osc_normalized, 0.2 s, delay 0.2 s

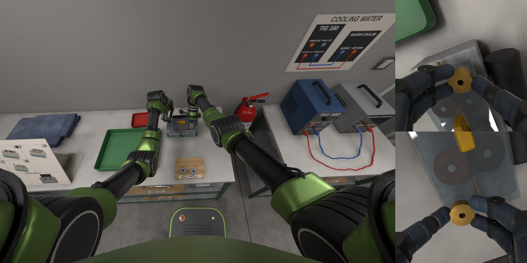R 648 25 960, 8 -2 -100, 97 -22 8, 18, tips 0 -19 145, 12 16 146, -12 16 146. L 697 190 961, -9 4 -100, 91 -41 -10, 17, tips 0 19 144, 12 -16 145, -12 -15 145. Base. Head 0 57. Camera 107 0 1724, 54 0 -84, 0 -100 0

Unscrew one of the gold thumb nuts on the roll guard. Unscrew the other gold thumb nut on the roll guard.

[0.002, -0.002, 0.001, 0.000, 0.000, 0.000, 0.95, 0.000, -0.009, 0.004, 0.000, 0.000, 0.000, 0.000, 0.007, -0.001, 0.000, 0.000, 0.000, 0.000, 0.000, 0.000, 0.97, 0.000, 0.000, 0.000, 0.000, 0.000, 0.000, 0.000, 0.000, 0.000, 0.000, 0.000, 0.000, 0.000, 0.000]
